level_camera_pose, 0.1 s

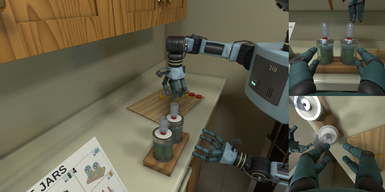R 122 365 723, 0 100 0, -49 0 87, 30, tips 19 -24 131, 19 22 130, -19 22 130, -19 -23 130. L 215 508 559, -86 -17 48, 49 0 87, 96, tips 19 57 131, 19 -56 131, -19 -56 131, -19 56 131. Base. Camera 622, -1 46 89, 100 3 0
R531591431500600500451500587030t500500500i500500500m500500500r500500500 L554627390414483548549500587096t500500500i500500500m500500500r500500500 B500500500

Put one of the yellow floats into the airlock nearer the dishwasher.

R530593448501600501451500587033t500499500i500502500m500502500r500498500 Lt500501500m500499500
